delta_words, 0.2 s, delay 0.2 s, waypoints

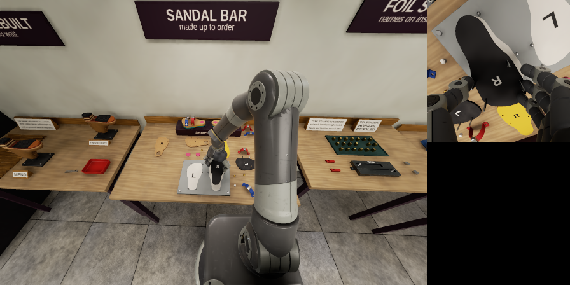R 23 777 481, 0 100 1, -81 -1 59, 86, tips 0 -57 176, 30 46 179, 0 52 179, -30 47 178. Base. Camera 1700, 0 76 65, 100 0 0

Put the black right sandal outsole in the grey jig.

R left 6 down 13 near 6 tipnear 1 ccw 2 close 14t500500500i500500500m500497500r500500500 B501500500
